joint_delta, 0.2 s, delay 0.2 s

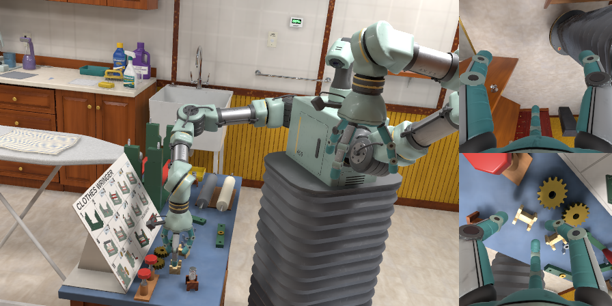R joints 86 15 -114 87 -114 76 -16, 499 -49 56, -1 0 -100, -37 -93 0, 57, tips 0 -58 147, 23 13 149, -22 13 149. L joints 14 130 13 108 -87 125 -112, 271 410 528, 0 0 -100, 0 -100 0, 142, tips 0 82 147, 71 -41 147, -71 -41 147. Torso joints 428. Base. Camera 848 1089 840, -38 -86 -35, -93 37 9

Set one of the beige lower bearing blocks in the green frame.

R464490492469484475502490t500500500i494496499m508495499 L501500500500500500500500 B500500500
